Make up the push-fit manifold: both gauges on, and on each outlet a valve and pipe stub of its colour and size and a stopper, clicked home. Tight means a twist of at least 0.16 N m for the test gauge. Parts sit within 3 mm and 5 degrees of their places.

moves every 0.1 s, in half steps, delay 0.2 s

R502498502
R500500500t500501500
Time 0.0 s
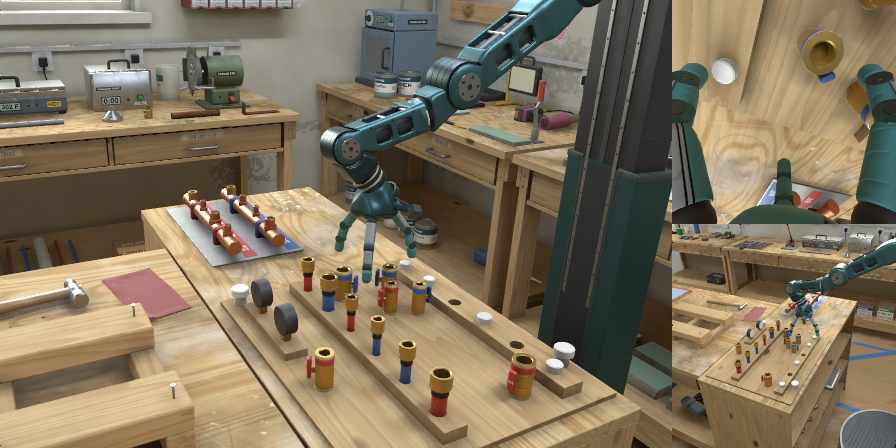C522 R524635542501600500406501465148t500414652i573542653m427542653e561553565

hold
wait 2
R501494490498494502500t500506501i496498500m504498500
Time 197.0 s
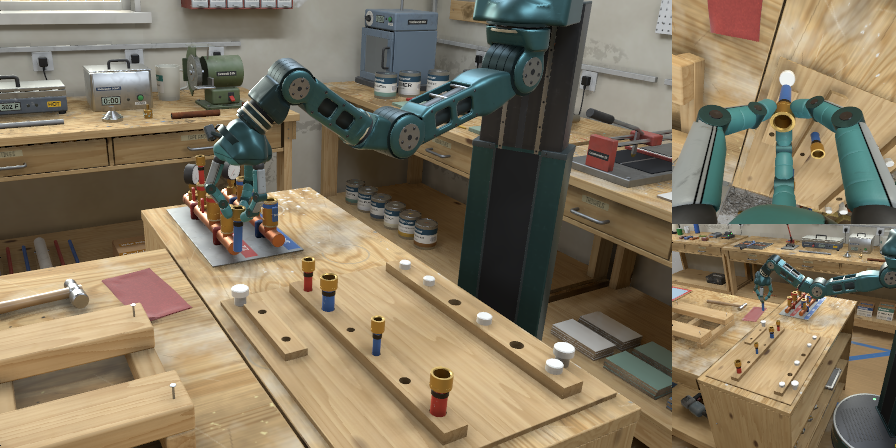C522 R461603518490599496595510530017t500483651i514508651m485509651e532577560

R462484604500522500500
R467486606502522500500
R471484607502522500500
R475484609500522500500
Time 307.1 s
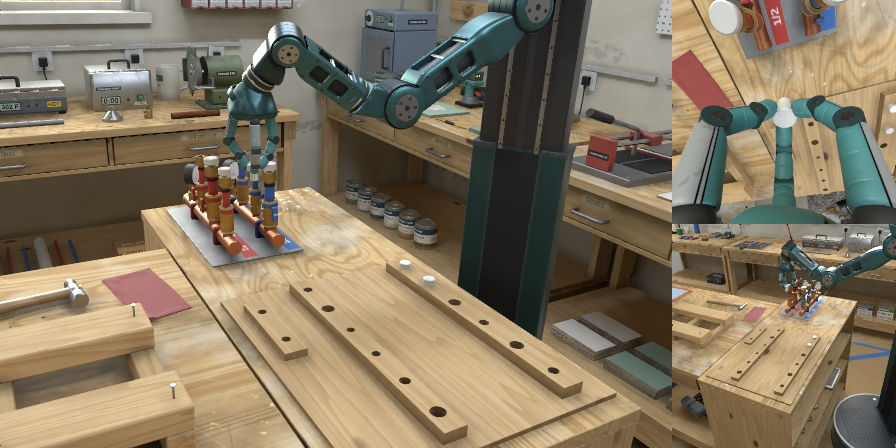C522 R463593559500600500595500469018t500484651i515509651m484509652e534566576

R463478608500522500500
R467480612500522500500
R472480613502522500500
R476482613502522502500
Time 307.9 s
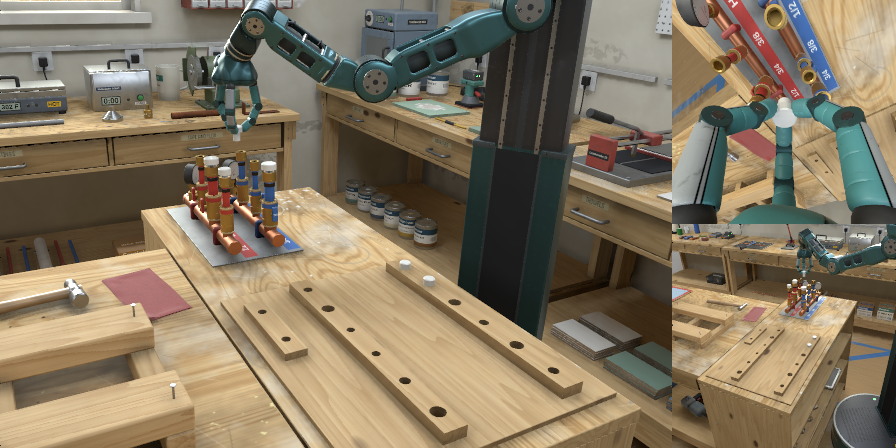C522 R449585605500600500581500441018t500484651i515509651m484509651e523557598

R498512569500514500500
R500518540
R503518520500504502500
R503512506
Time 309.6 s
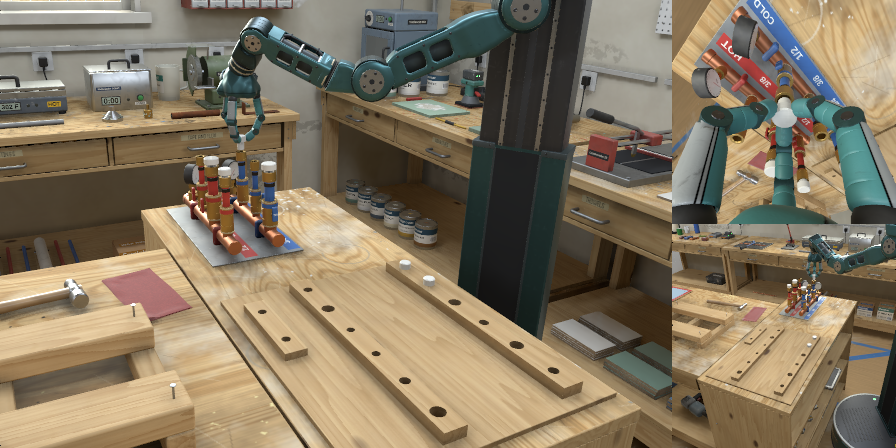C522 R448597624501600498573498431018t500484651i515509651m484509651e523559610

R502522500
R502526502
R502528500
R502534500
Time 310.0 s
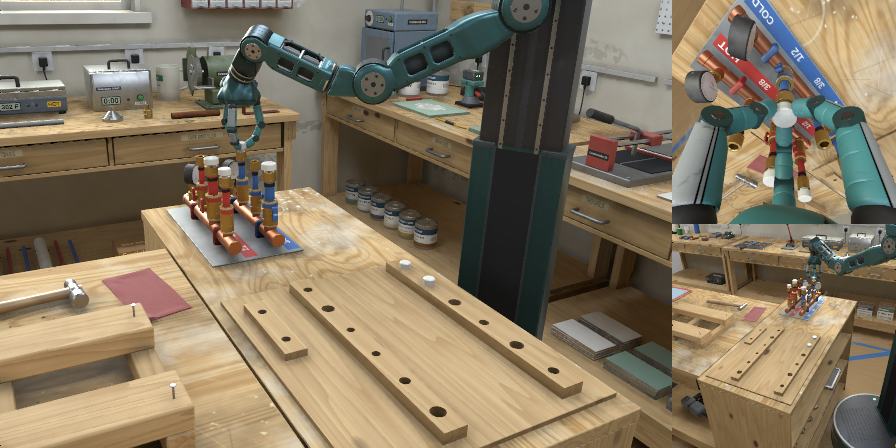C522 R448602624501600498573498431018t500484651i515509651m484509651e524560610

R502544500t500531479i461479466m540478464
R500546500t500532478m539478465
R500542500499500494500
R500528500
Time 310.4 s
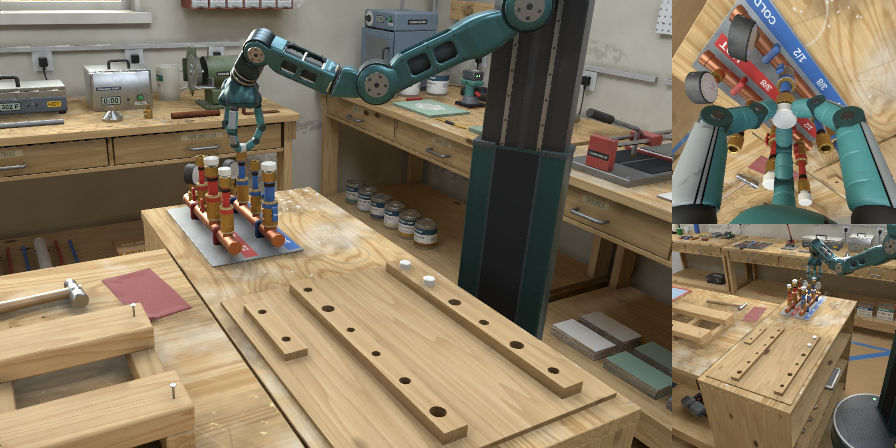C522 R448602624498600498573500432018t500484651i515509650m484509651e525561610

R500512500
R500504500
R500496500
hold
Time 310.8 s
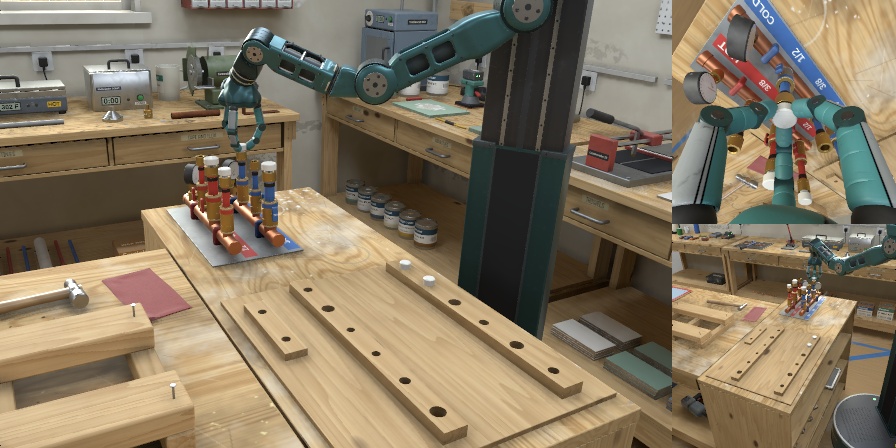C522 R449602624500600498573498431018t500484651i515509651m484509651e524561610

hold
hold
hold
R500500500t500518491i477487486m523487486
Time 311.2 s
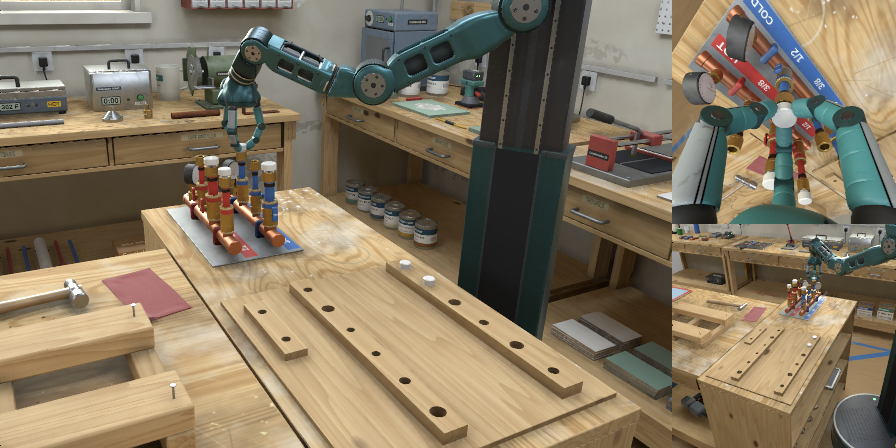C522 R449602624501600498573498431018t500484651i515509651m484509651e524561610

R500502500t500499500i499500500m501500500
Ri501500500m499500500
Rt500499500m499500500
Rt500499499i501501499m499500499
R500500500t500498499i502501499m499501499
R500486500t500490500i508505500m492504500
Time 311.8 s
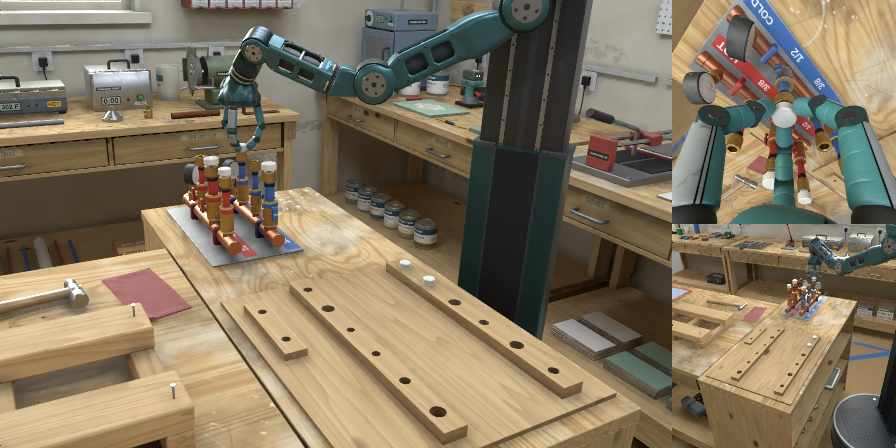C522 R449602624501600498573498431023t500481652i517510652m482510652e524561610

R500466498t500486501i513507501m487507501
R499442490500498500500i510506501m490506501
R500432474500496500500t500494501
R508438440500490500500m499501500
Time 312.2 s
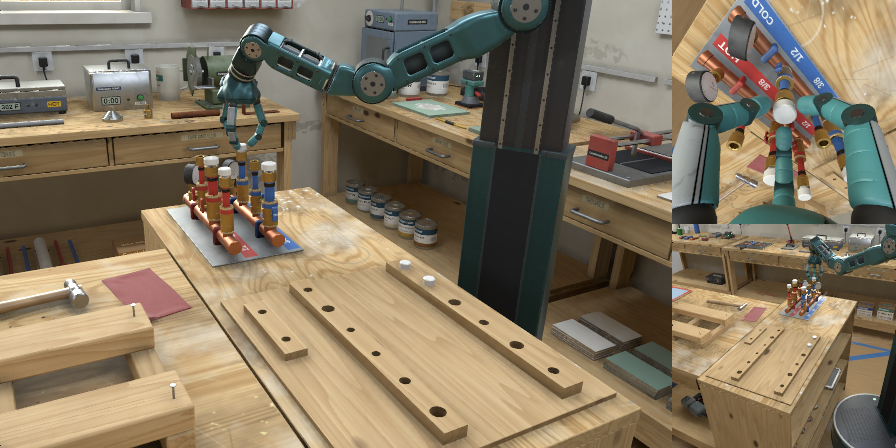C522 R448599624501600498573498431038t500473651i523513651m476514652e524560610

R517456409502484500500
R529482389502480500500
R536498386502478500500
R545512389502478500500
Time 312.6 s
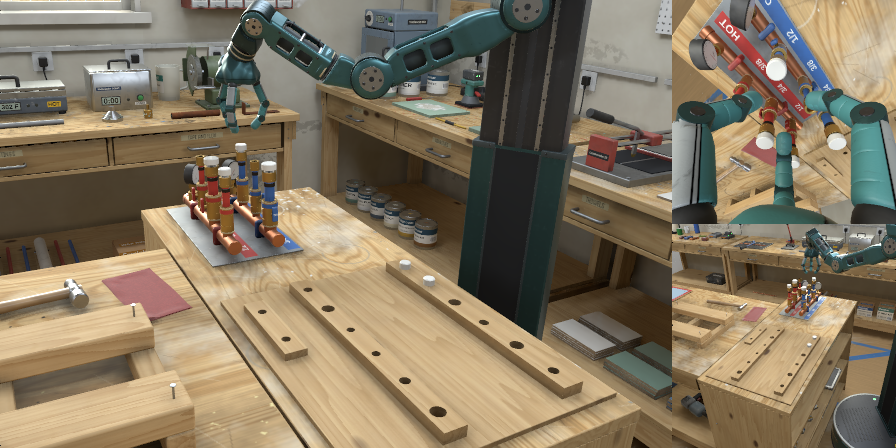C522 R450587613501600498577498436051t500467652i529517652m471517652e523557604

R550518394500478500500
R554524399500478498500
R561528402500478498500
R568530408500480500500
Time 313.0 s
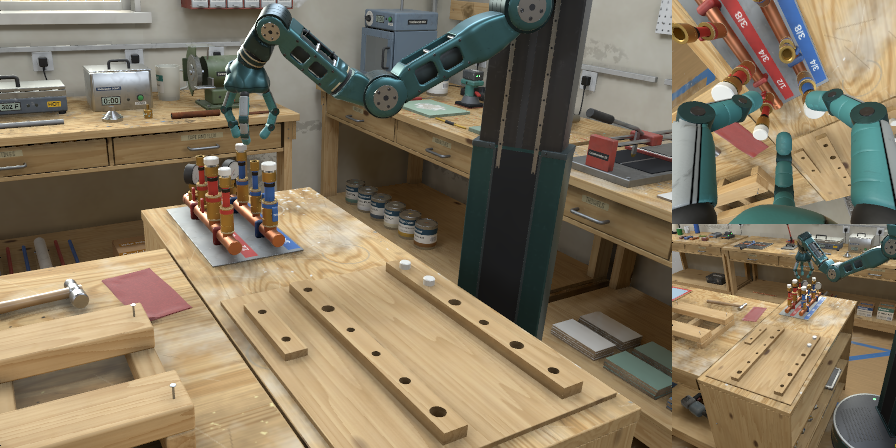C522 R459588590501600500586500449051t500467652i529517652m471517652e529565592

R573532413500480500500
R577534418500478500500
R582536422500478498500
R587538429500478498500
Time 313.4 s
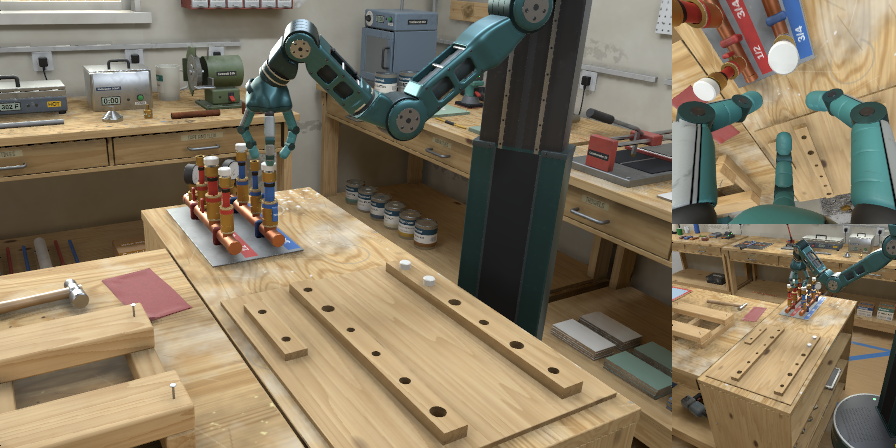C522 R472594571500600500593500463051t500467652i529517652m471517652e539575583

R592538434500478500500
R595538442500478500500
R600538449500478500500
R603540459500478498500
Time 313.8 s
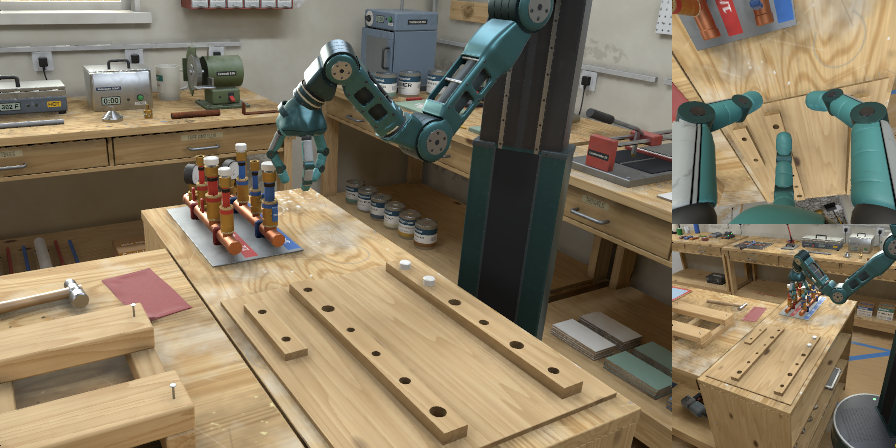C522 R490602556500600501597500478051t500467652i529517652m471517652e552585579

R606542465500478498500
R605542473500478500500
R607544483500476500500
R604546491500478498500
